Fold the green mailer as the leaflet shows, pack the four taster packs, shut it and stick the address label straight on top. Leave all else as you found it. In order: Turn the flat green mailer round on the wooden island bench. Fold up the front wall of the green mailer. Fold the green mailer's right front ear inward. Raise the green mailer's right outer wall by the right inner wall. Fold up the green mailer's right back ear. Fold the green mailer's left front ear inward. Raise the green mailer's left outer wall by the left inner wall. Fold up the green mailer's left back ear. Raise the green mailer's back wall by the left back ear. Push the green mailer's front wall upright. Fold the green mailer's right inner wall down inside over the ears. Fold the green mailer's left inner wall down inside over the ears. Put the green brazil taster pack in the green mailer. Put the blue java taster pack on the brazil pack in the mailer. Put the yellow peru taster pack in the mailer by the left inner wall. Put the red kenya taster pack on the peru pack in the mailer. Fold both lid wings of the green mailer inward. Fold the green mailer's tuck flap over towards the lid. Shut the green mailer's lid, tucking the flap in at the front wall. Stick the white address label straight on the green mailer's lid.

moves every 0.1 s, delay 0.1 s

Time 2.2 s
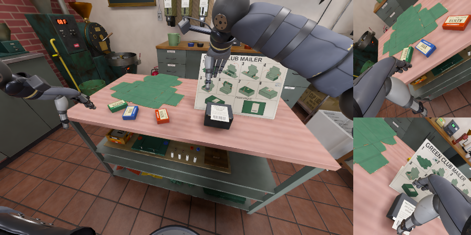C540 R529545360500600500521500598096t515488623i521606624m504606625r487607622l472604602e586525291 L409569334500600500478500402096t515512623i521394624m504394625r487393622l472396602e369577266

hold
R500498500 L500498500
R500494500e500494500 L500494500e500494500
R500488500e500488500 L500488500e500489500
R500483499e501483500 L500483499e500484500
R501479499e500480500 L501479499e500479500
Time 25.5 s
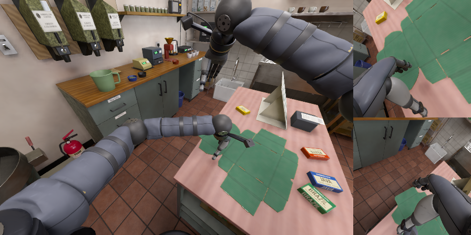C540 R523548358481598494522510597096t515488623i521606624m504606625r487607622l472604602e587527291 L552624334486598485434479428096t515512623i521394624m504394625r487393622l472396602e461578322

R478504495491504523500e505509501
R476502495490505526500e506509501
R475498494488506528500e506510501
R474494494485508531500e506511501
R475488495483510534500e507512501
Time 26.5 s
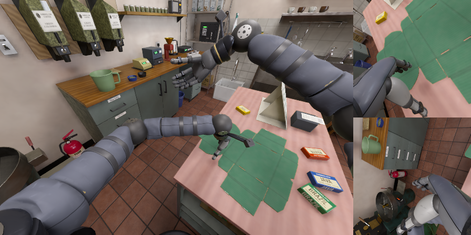C540 R496533354402510480496580560096t515488623i521606624m504606625r487607622l472604602e593538291 L552624334486598485434480428096t515512623i521394624m504394625r487393622l472396602e461578322

R498464513459513543500e504518502 L500500500
R501466517454511544500e503521501
R504470521449508544500e498522504
R508478525444505544500e496526504
R512486529440501545500e494526505
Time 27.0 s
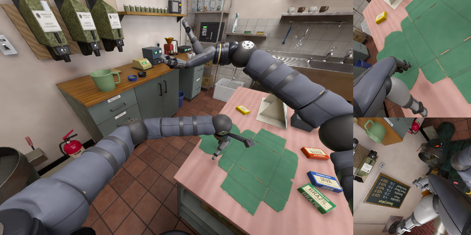C540 R497512365427438528434575493096t515488623i521606624m504606625r487607622l472604602e595548292 L552624334486598485434480428096t515512623i521394624m504394625r487393622l472396602e461578322

R516497533437498546500e495526503 L500500500
R519506536436496547500
R523518541436497548500
R528525546439501546500
R532529545447506539500
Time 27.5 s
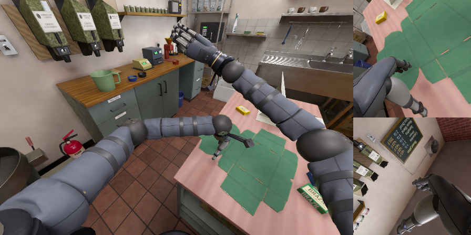C540 R510517388471473592415463462096t515488623i521606624m504606625r487607622l472604602e591562294 L552625334486598485434479428096t515512623i521394624m504394625r487393622l472396602e461578322

R536531541456511532500
R538531535463515526500
R537534528466516523500e493510502
R535537522467516522500e494506502
R534540516468516521500e493507502
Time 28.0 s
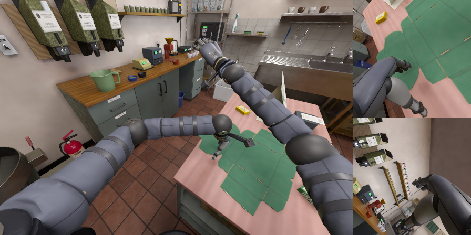C540 R530537408490538592450418528096t515488623i521606624m504606625r487607622l472604602e588567295 L552624334486598485434480428096t515512623i521394624m504394625r487393622l472396602e461578322

R533544510469517520500e495505501
R536549506470518518500e496506500
R544556503470519516500
R555567499468520514500
R568575493468522510500
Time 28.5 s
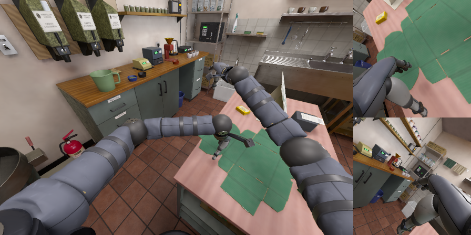C540 R551566411495581559495441581096t515488623i521606624m504606625r487607622l472604602e586571295 L552624334486598485434480428096t515512623i521394624m504394625r487393622l472396602e461578322

R573577486469522507500
R569571479472520505500
R561561474476518504500
R553553471479516503500
R544545471481514504500
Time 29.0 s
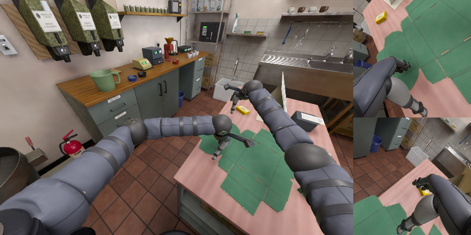C540 R587605399496599512534490594096t515488623i521606624m504606625r487607622l472604602e590575293 L552624334486598485434479428096t515512623i521394624m504394625r487393622l472396602e461578322

R536537473483512504500
R528530475486509503500
R522523478489507502500
R516516483492506502500
R510511489494504501500
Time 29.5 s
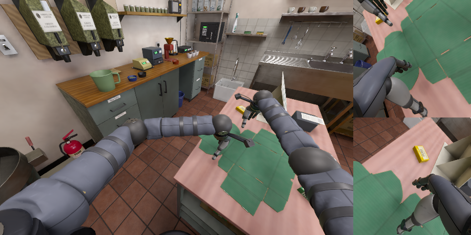C540 R603622385490599486550517585096t515488623i521606624m504606625r487607622l472604602e592577291 L552624334486598485434479428096t515512623i521394624m504394625r487393622l472396602e461578322

R505506494497502500500
R501501498
hold
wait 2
Lm500503500
Li498500500m500520498r500513502l500503502
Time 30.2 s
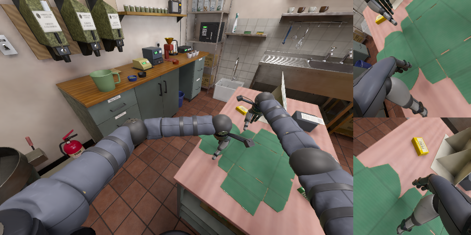C540 R605624383489598483553521583096t515488623i521606624m504606625r487607622l472604602e593577291 L552624334486598485434479428096t515512623i521394624m504394625r487393622l472396602e461578322

Li496500500m500547483r501546492l502524507
Li495500500m502555459r502560468l506556494
Lm502537455r502547450l507559464
Li498500500m502513469r502519457l504535454
Ll501507469
